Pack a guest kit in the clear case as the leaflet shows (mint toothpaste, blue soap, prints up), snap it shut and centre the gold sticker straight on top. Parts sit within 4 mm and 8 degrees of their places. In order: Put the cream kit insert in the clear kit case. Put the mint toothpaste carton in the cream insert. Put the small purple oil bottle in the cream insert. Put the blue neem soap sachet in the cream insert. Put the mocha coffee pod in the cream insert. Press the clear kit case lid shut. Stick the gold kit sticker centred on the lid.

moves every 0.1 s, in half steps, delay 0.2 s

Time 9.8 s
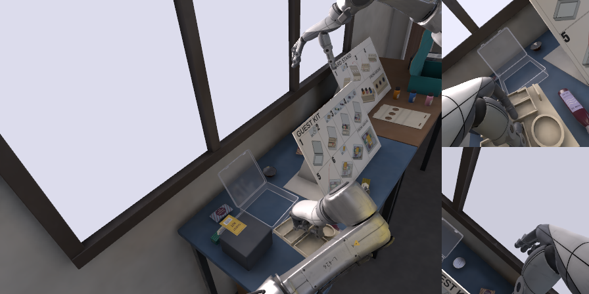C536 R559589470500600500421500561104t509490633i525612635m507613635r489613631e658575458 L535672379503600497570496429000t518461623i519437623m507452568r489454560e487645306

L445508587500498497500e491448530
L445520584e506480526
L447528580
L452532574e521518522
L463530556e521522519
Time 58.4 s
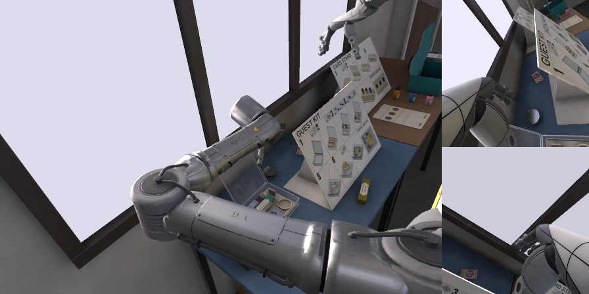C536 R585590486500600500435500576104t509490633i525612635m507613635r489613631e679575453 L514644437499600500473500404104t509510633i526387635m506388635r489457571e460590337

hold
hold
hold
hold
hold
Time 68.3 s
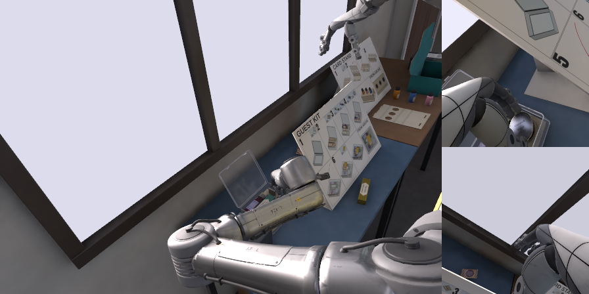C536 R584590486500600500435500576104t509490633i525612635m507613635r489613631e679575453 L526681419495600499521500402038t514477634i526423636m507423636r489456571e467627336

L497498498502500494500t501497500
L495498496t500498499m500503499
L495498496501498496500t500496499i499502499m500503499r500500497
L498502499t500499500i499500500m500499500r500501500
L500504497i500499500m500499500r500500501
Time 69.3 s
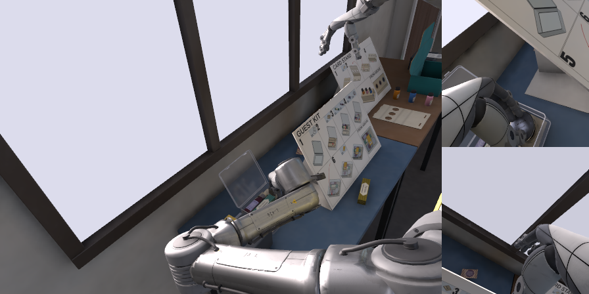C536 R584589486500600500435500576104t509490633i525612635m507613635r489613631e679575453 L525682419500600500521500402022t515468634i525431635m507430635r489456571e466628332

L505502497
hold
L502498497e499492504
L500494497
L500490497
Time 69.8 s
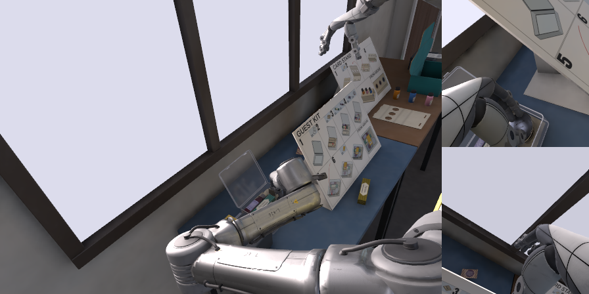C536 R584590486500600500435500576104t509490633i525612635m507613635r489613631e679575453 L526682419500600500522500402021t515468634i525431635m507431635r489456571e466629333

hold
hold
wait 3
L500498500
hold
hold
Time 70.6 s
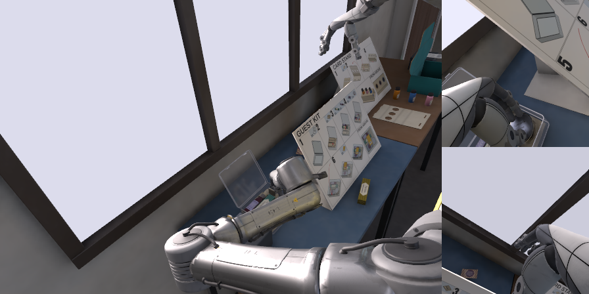C536 R584589486500600500435500576104t509490633i525612635m507613635r489613631e679575453 L526681419500600500521500402022t515468634i525430635m507430635r489456571e466627333

hold
L495502496
L491506495
L494508495
L498506496
L501504498
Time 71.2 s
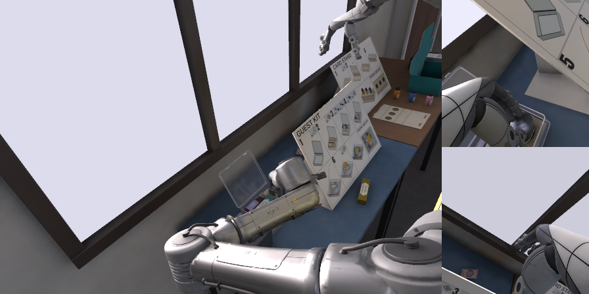C536 R584590486500600500435500576104t509490633i525612635m507613635r489613631e679575453 L525682419500600500521500402022t515468634i525430635m507430635r489456571e466627333

hold
L502504497
L505504497
L508504496
L508504496
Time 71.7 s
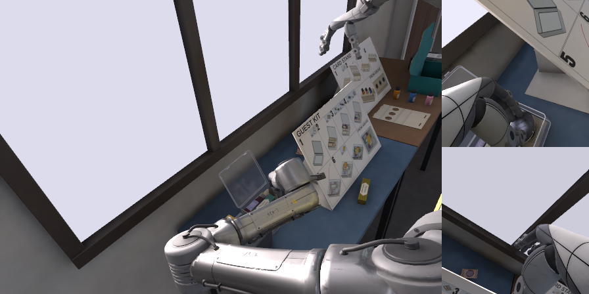C536 R584589486500600500435500576104t509490633i525612635m507613635r489613631e679575453 L525682419500600500521500402022t515469634i525431635m507430635r489456571e466628333

L505504497
Lt500500501
L502500497i501499501m500499501
L501498496
L500492497t500501500
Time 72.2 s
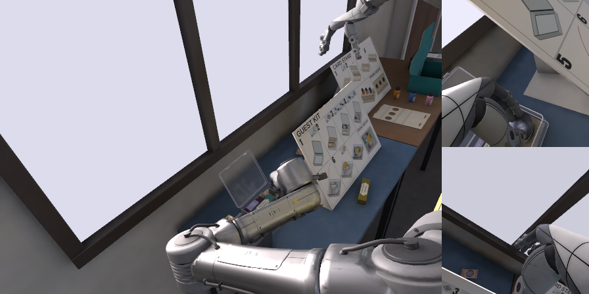C536 R584589486500600500435500576104t509490633i525612635m507613635r489613631e679575453 L526682419500600500521500402021t515468634i525431635m507431635r489456571e466628333

L500488497
hold
Lm500501500
hold
hold
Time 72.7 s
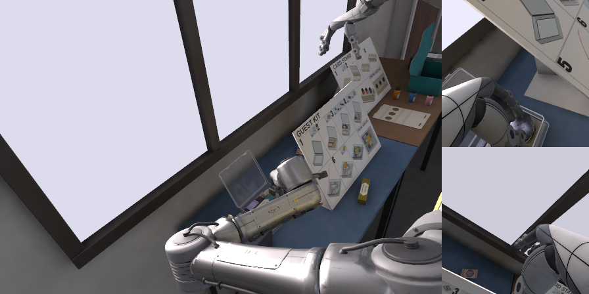C536 R584589486500600500435500576104t509490633i525612635m507613635r489613631e679575453 L527681419500600500521500402023t515469635i526430636m507430636r489456571e466627334

L498480496500500497500t500502500i499498500m500498500
L494460495501496493500t499505500i499495500m500494500
L483450489500490484500t499508499i500492499m500491499
L471450485500486477500t498510499i500490499m500490499e473472463
L461450479500482472500t498511500i500489500m500489500
L453452475501480470500t499509500i500492500m500491500
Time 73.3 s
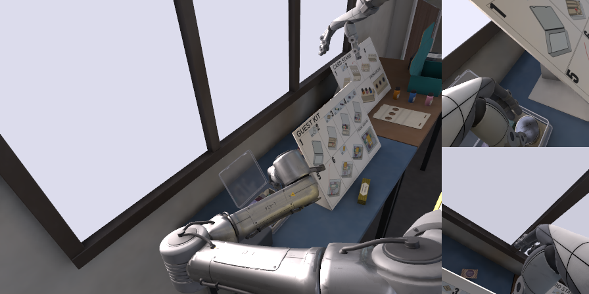C536 R584590486500600500435500576104t509490633i525612635m507613635r489613631e679575453 L525674418506600500525498403033t515474634i526425636m507425635r489456571e463624331

L448458472501480470500
L444464474504480470500i500498500m500498500
L441468474504478470500
L439474474505478471500
L437478476507478472500e488488424
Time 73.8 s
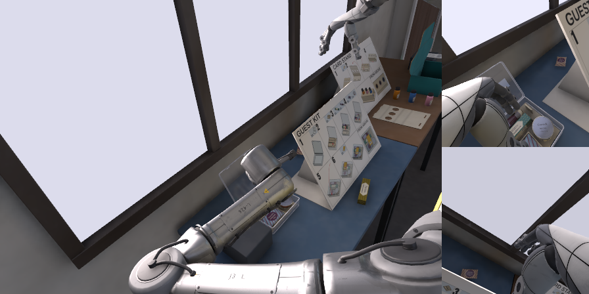C536 R584589486500600500435500576104t509490633i525612635m507613635r489613631e679575453 L513662413533594505540490409056t513485634i526413635m507413635r489456571e455618313

L436484477507478472500e492486430
L435488479507478472500
L434494483508478473500
L435500489510476475500
L437506496511476473500
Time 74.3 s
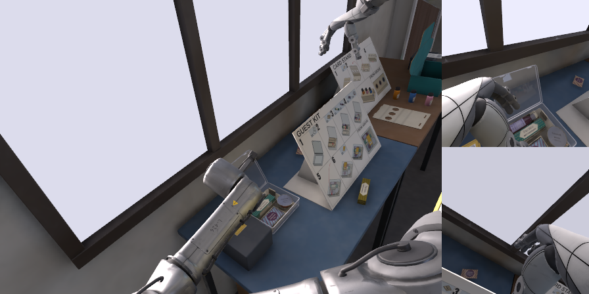C536 R584589486500600500435500576104t509490633i525612635m507613635r489613631e679575453 L497656407555581519555481419057t513486634i526413636m507412635r489456571e452615292

L438514504511476473500
L443520511511476476500
L454524520512476479500
L464526525511478480500
L474524523510480485500
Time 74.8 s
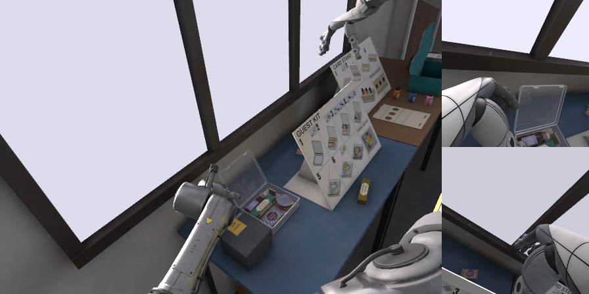C536 R584589486500600500435500576104t509490633i525612635m507613635r489613631e679575453 L480658409567563540566473430057t513486634i526413636m507412635r489456571e454620281

L484520520507486488500
L493512512505492494500
hold
hold
hold
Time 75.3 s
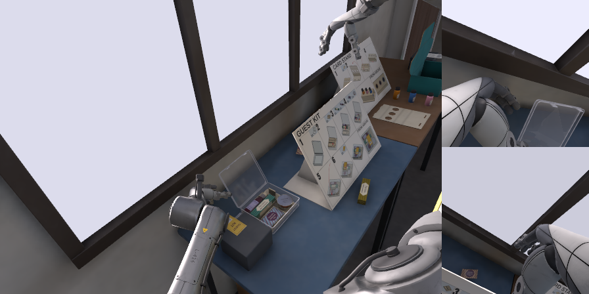C536 R584589486500600500435500576104t509490633i525612635m507613635r489613631e679575453 L473663415568550554572469438057t513486634i526413636m507412635r489456571e458630282

hold
hold
L516498512
L530498526
L535498533
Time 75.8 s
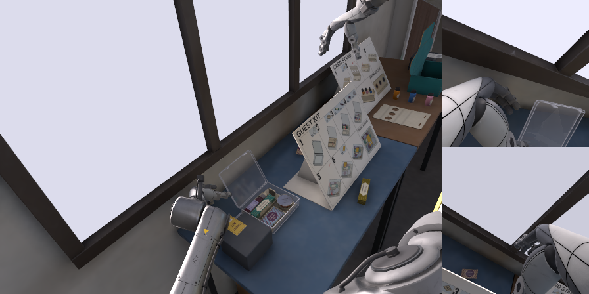C536 R584589486500600500435500576104t509490633i525612635m507613635r489613631e679575453 L473663416568550554572469438057t513486634i526413636m507412635r489456571e458631282

L538496530
L534490512e505512519
L527482491t500499500i500501500m500501500
L526478480499500504500t500495500i500502500m500502500r500500499
L533476478495504509500t500495500r500500497
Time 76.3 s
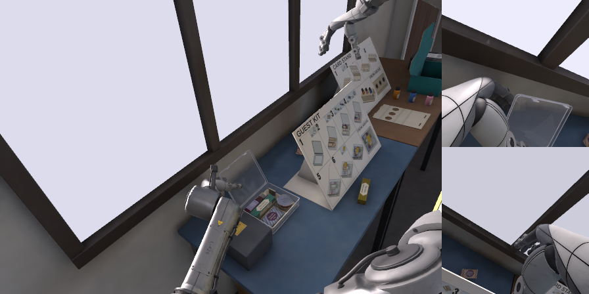C536 R584590486500600500435500576104t509490633i525612635m507613635r489613631e679575453 L483662422568550554572469438057t513486634i526413636m507412635r489456571e460636290

L539474480489508517500t500495500i500502500m500502500r500500497
L544474484484510526500t500497500i500503500m500502500r500500497
L546478483482512529500t500497500m500502500r500499497
L551484481482512529500t500501500m500501500r500500503
L553490481481510531500t499500500i500501500e487466546
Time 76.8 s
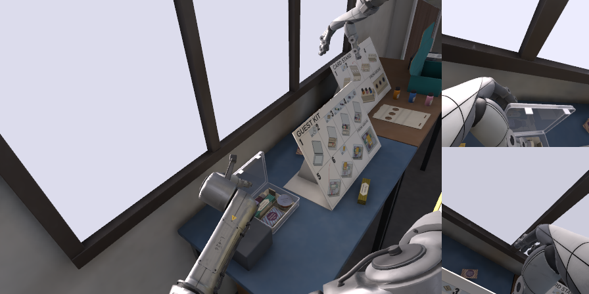C536 R584589486500600500435500576104t509490633i525612635m507613635r489613631e679575453 L492656417561565546574475437048t514480634i526416636m507415635r489456568e458632291

L555496479481510531500i500502500m500501500
L555502479481510531500t500498500i500503500m500504500
L556508481481510531500t500496500m500502500
L556514481480510532500t500496500i500502500m500502500r500500497
L556522481481508533500t500496500i500502500m500501500
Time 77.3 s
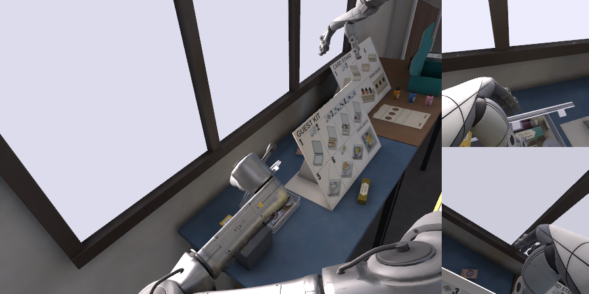C536 R584589486500600500435500576104t509490633i525612635m507613635r489613631e679575453 L506657411542586528574486434044t514479634i526419636m507418635r489456571e456625303

L555528482482506532500t500497500i500503500m500502500r500500497
L552534483482504532500t500499500i500503500m500502500r500500503
L545540485483504528500t500498500i500505500m500505500e532508576
L538544487485504522500e531512560
L530542488490502515500i500502500m500505500e526518541
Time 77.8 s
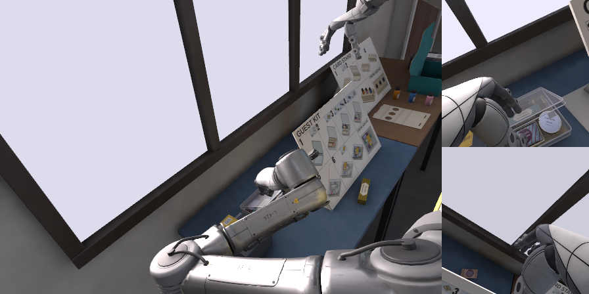C536 R584590486500600500435500576104t509490633i525612635m507613635r489613631e679575453 L519664406515598512573497432036t514474634i526423636m507421635r489456570e461626324

L520536488495502509500t500496500i500502500m500501500r500500499
L512532489t500499500i500500499r500501500
L507530491i500499500m500501500
L506524492i500499500m500501500r500500501
L505520494t500501500
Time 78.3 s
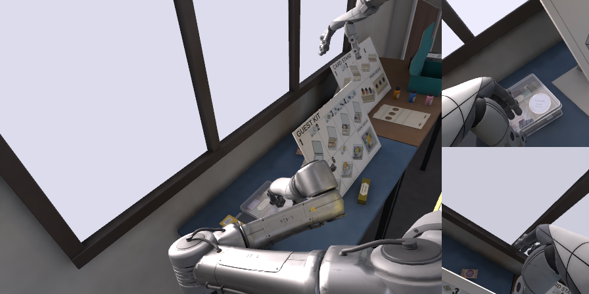C536 R584589486500600500435500576104t509490633i525612635m507613635r489613631e678575453 L525675403505600505572500430029t515471634i526427635m507425635r489457571e467631333

L504516495
L501512496
L501510496
L500508497
L500504497
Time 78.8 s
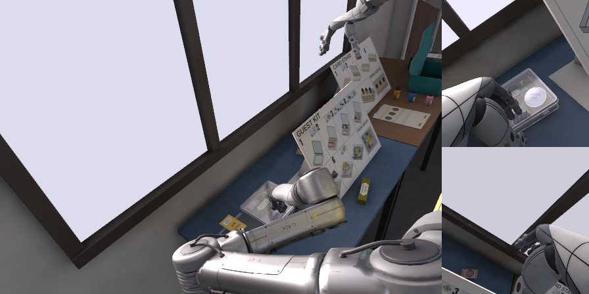C536 R584590486500600500435500576104t509490633i525612635m507613635r489613631e678575453 L526680402505600505572500430030t515472634i526426635m507426635r489457572e468634332

hold
Lm500500501
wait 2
Ri499500500m500493500r500499500
Ri496500500m499472494r499479500 Lm500499502
Ri493500500m499447474r499445485
Ri493500499m500447452r500438458
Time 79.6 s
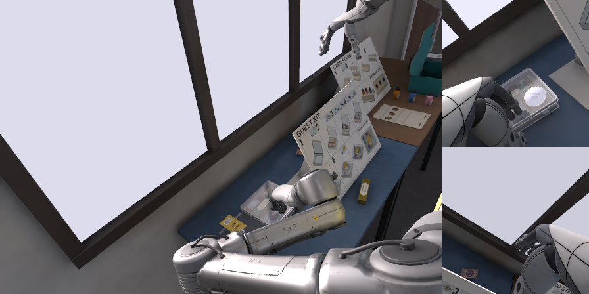C536 R584590486500600500435500576103t509490633i524612635m506607635r489611631e678575453 L526681402505600506572501430030t515472634i526426635m507427635r489457572e468635331

Rm501469459r501460444
Ri498502499m501491479r502487459
Rr501499483 Lm500498501
Rm500499494r501500495
Rr500500499
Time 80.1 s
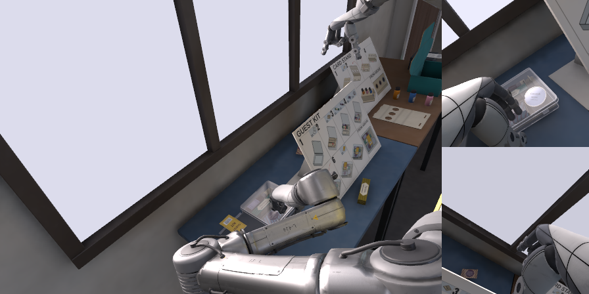C536 R584589486500600500435500576072t509490633i516608635m506548586r489543574e678575453 L526680402505600506572501430030t515472634i526426635m507427635r489457572e468635331

Re505482494
Rm500500499e511464486
Re511458483
Re511460483 Lm500497501
Re508462483 L500504497498500499500
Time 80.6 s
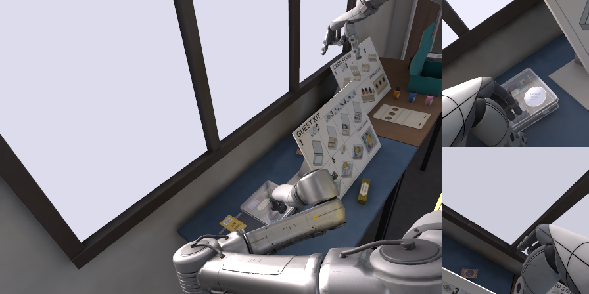C536 R584590486500600500435500576072t509490633i516609635m506547580r489543571e680571452 L526681402505600506572501430030t515472634i526426635m507427635r489457572e468635331

Re503468487
Re506472487
Re503472487 Lm500497502
Re502474488
Re500474490
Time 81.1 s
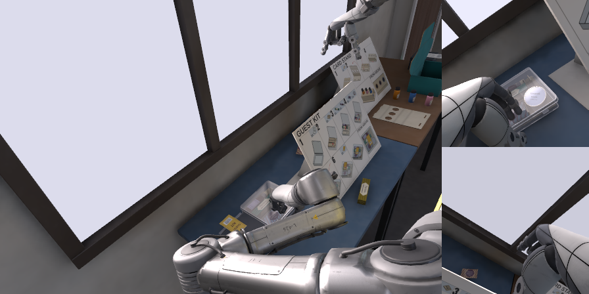C536 R584590486500600500435500576072t509490633i516609635m506547580r489543571e682561447 L526681402505600505572500430030t515472634i526426635m507427635r489457572e468635331

Re502474488
Re499476489 Lm500497502
Re496480492
hold
hold
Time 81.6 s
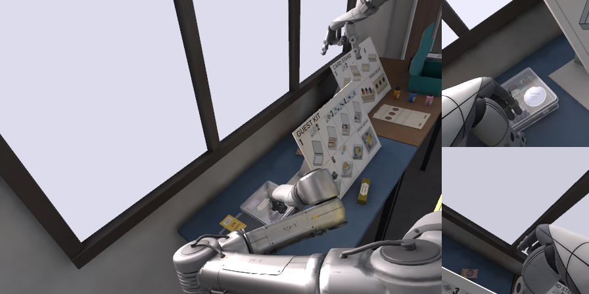C536 R584590486500600500435500576072t509490633i516609635m506547580r489543571e683554443 L526681402505600505572500430030t515472634i526426635m507427635r489457572e468635331

hold
R485508483t501505501i500498501 L500484497m500496502e498488506
R469518468t501509501i500494500 L497464495e492476507
R452528454t502511500i500491500 L481454482500506500500m500501500e477466484
R444532448t502510500i500491500 L468454470500514500500m500503499e462458457
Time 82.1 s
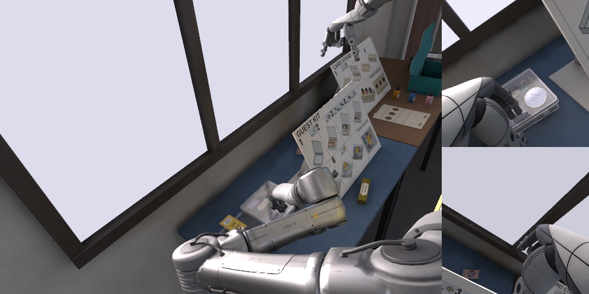C536 R582591484500600500435500576068t509493634i516608636m506547580r489543571e683552443 L526678402505600505572500430031t515472634i526426635m507424637r489457572e468634332

R452526454498500499500t502509500i500491500 L466466465500516500500m500503498e463460450
R466518465497498498500t502510500i500490500 L471478472499516502500
R474516474495498496500t502510500i500490500 L476484476499514502500
R476516476t502511500i500490500 L477486477500514500500e483492448
R474516474497500498500t502510500i500490500 L479486478500516500500t500499500e513582429
